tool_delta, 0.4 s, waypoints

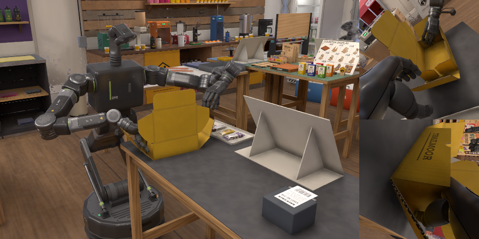R -147 613 1378, 38 65 -66, 88 -4 47, 0, tips 10 37 124, 17 49 125, 4 50 124, -12 54 120, -30 50 109. L 146 473 1565, -14 98 -12, 73 18 66, 66, tips 15 -6 124, 21 -87 125, 4 -87 125, -12 -88 121, -28 -89 109. Base. Camera 643, -1 32 95, 100 2 0

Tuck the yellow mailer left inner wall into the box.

R508497510501499500500t508526489i503487494m500497499r500500500l502499500 L487550557499500503499t500499500i500500500m500500500l500500500 B500500500
